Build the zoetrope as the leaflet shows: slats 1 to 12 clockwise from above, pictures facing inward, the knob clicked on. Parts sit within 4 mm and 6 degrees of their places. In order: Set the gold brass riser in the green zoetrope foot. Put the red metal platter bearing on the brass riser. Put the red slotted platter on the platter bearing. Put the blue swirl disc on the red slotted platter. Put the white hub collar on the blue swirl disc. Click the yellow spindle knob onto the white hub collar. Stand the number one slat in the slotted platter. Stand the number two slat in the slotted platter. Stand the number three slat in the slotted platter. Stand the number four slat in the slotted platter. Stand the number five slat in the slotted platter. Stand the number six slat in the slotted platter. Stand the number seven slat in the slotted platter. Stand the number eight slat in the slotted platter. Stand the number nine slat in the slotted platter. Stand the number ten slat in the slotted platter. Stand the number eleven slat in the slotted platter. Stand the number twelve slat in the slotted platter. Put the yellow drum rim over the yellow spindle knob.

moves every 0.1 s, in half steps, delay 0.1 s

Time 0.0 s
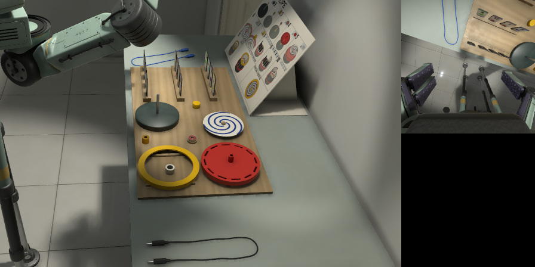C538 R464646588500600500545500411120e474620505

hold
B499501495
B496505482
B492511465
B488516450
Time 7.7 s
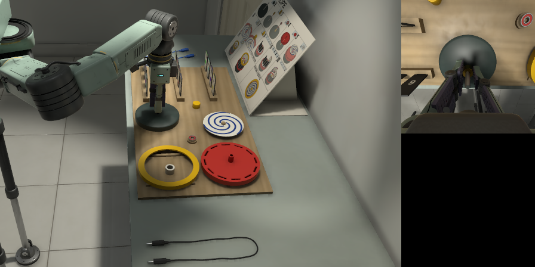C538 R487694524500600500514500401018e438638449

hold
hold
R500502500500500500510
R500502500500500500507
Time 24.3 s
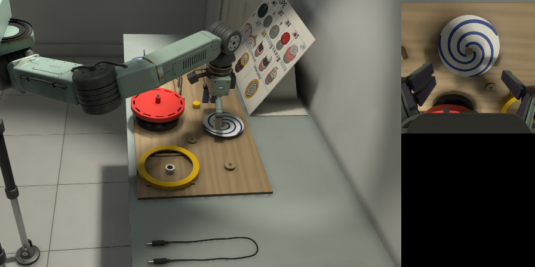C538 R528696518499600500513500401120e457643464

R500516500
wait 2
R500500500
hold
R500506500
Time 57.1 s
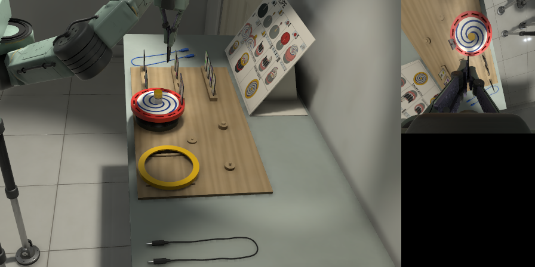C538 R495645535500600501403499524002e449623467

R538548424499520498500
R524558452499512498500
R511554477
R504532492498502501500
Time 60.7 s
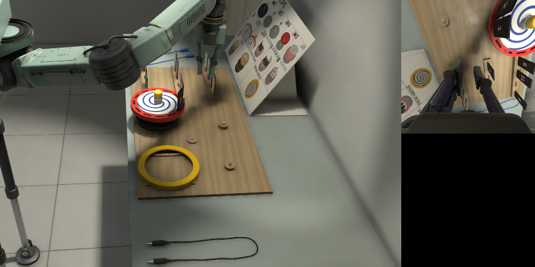C538 R522673547499600499400499502022e465635479

R540526563501476497500
R525516536501486497500
R511506515
hold
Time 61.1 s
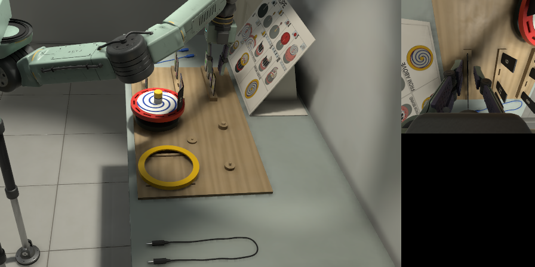C538 R530677559499600500401499487022e472639494

hold
hold
hold
R501518497500500500491
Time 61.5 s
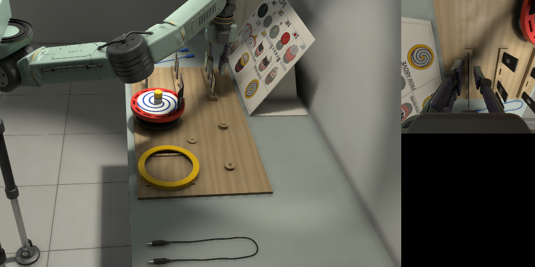C538 R530677559500600500401500487022e472639493

R501536496
R501546496
R499540498500500500482
R500524500
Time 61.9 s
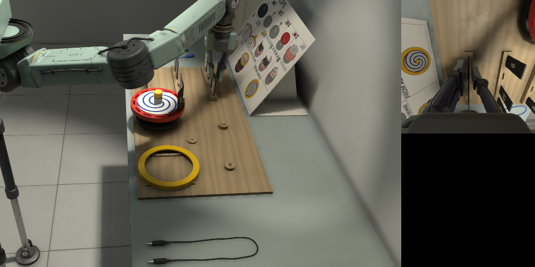C538 R530685558500600500401500487010e472642491

R499508503
hold
hold
hold
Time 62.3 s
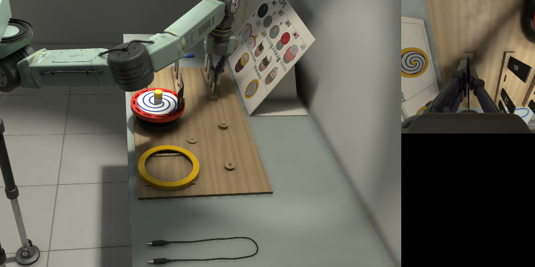C538 R530686558500600500401500487002e472643491

R500496500
R499474498
R496446495500504500500
R488416483500512500500
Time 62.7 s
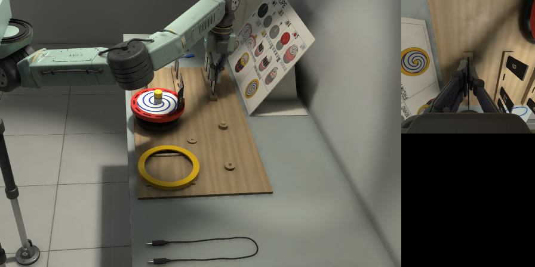C538 R529681558500600500401500488002e472640491

R478402465500522500500
R462402443500534500500
R451418428500544500500
R444434413498554501500
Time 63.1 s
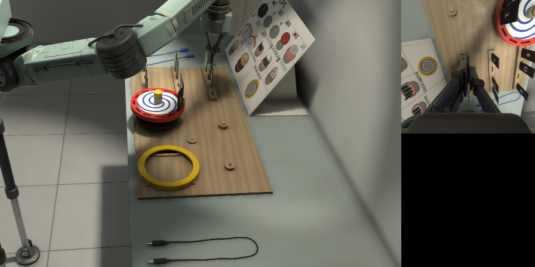C538 R522662548501600500401501511002e464630484

R437448405499560503500
R433460400501564502500
R433470398501564502500
R433478400501562502500
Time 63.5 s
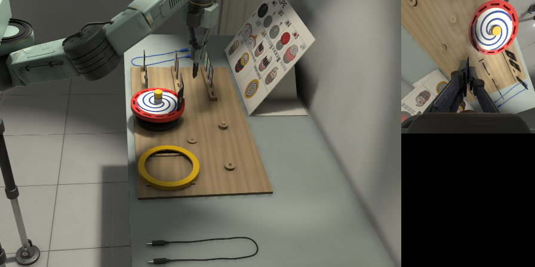C538 R509652527502600500415501553002e449624467

R438486409499558504500
R450502426499548503500
R467518450499532503500
R483534474501516502500
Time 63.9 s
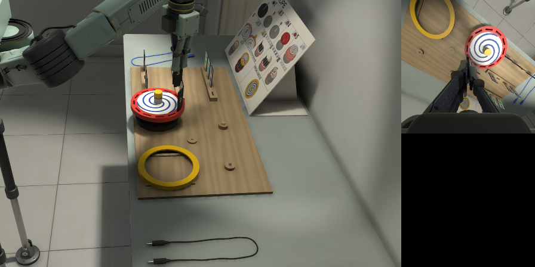C538 R498652512501600500437501578002e435622455

R495540491
R499528498
hold
hold
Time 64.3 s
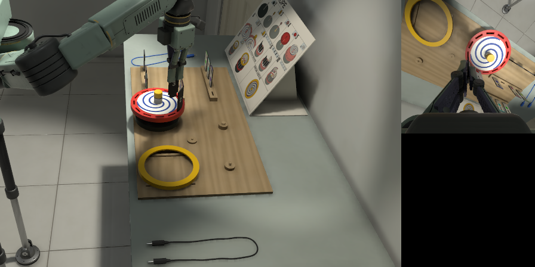C538 R498658511500600500439500579002e434624453

hold
R499520498
R499542498
R499558498
R500562500
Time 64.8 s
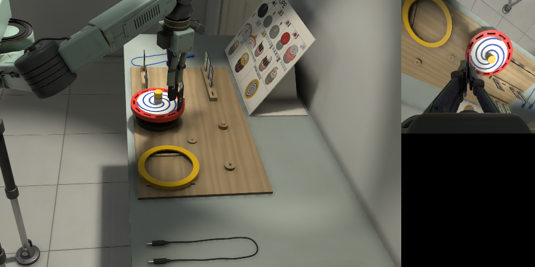C538 R498663511500600500439500579002e434628451

R500550500
R500534500
R500524500
R500522500
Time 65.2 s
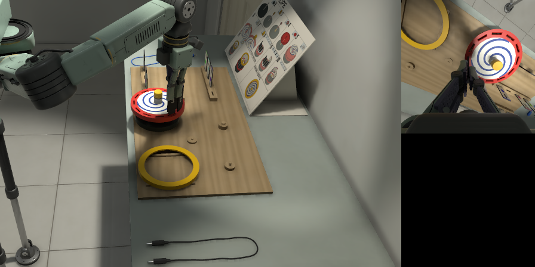C538 R498673511500600500439500579002e434631449

R500514500
hold
hold
hold
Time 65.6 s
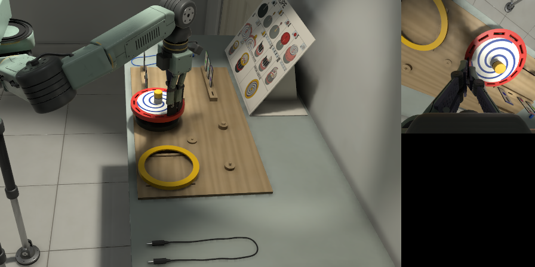C538 R498675511500600500439500579002e434632449

hold
R500500500500500500510
R500500500500500500507
hold
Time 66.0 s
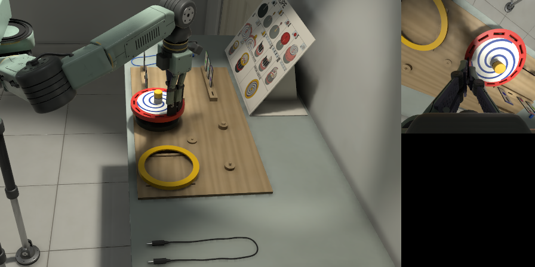C538 R498675511500600500439500579005e434632449

hold
R500496500500500500509
R500476500
R500454500
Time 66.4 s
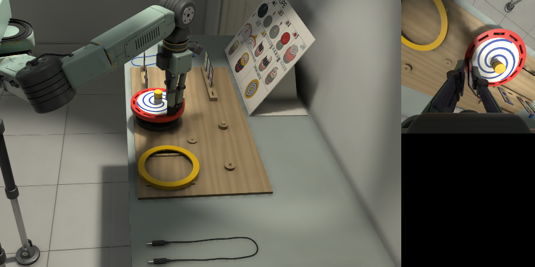C538 R498674511500600500439500579018e434631449

R500450506500498500500
R499462517500494500500
R500482546500484500500
R502496575498472501500
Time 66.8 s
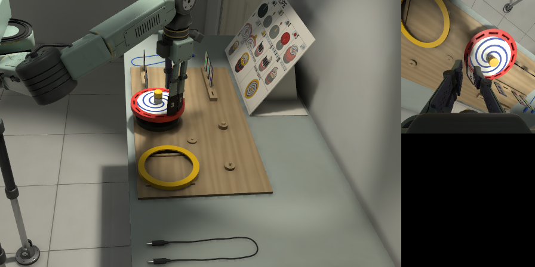C538 R498665513500600500437500577022e436628453

R500508603498462501500
R501516620500456500500
R499520626502452499500
R501520624502454499500
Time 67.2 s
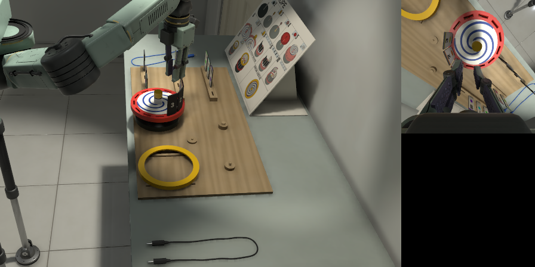C538 R498667535500600499418500557022e450628465

R501522630500452500500
R501524630500454500500
R501524626502454499500
R501522624502454499500
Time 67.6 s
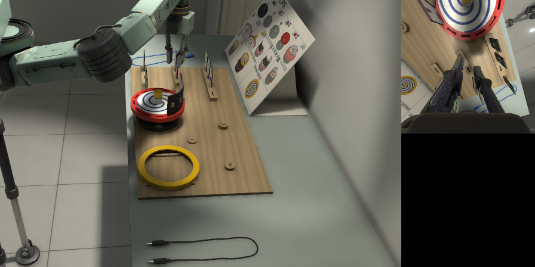C538 R498672562500600499403500526022e464630484

R502520621502454499500
R501520613502458499500
R500518589502468499500
R501512561501478497500
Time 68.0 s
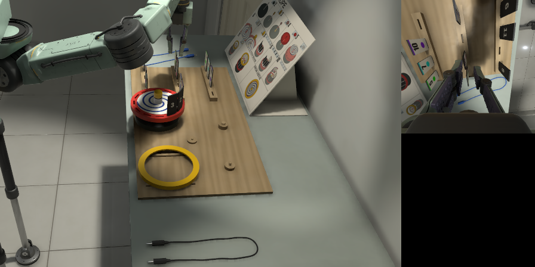C538 R498676586499600499400499494022e472633504

R502506531501488497500
hold
hold
hold
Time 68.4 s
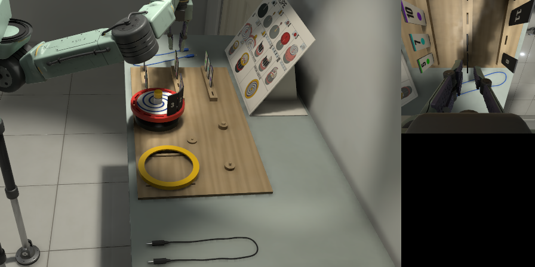C538 R498678592500600499401500487022e473633507

hold
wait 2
R499500498
hold
hold
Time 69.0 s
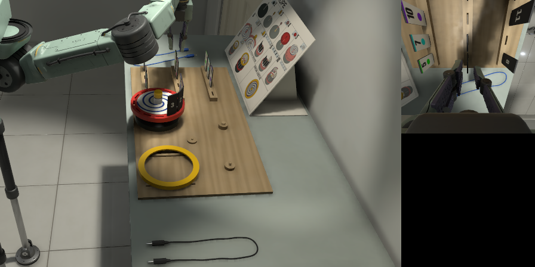C538 R498678592500600500401500487022e473633507

hold
R504518499500500500491
R506536500
R504544501
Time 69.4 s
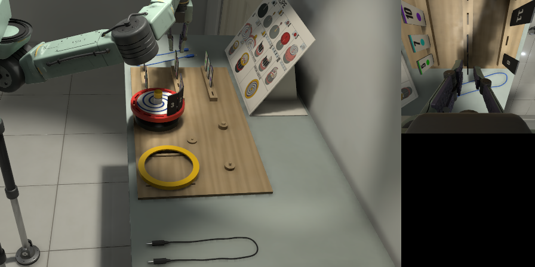C538 R498680592501600500401501487019e473634507

R502540499501500502484
R499522498
R500508500
hold
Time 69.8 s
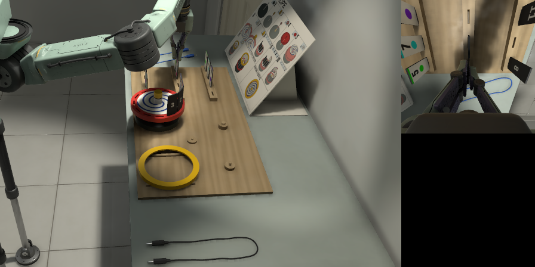C538 R499686592500600500401500487003e474637506

hold
hold
R500496500
R500470500
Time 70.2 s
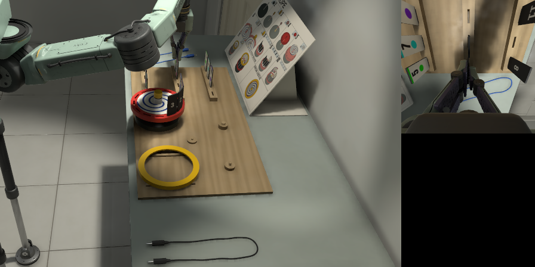C538 R499686592499600500401499487002e474637506

R500438500
R500404494499504498500
R498386482499510498500
R496388455500522500500
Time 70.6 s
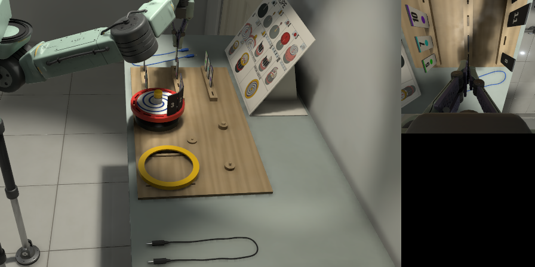C538 R499668590500600500400500490002e471629507

R493408427500538500500
R490442398500554500500
R487468376498566501500
R485492366499572503500
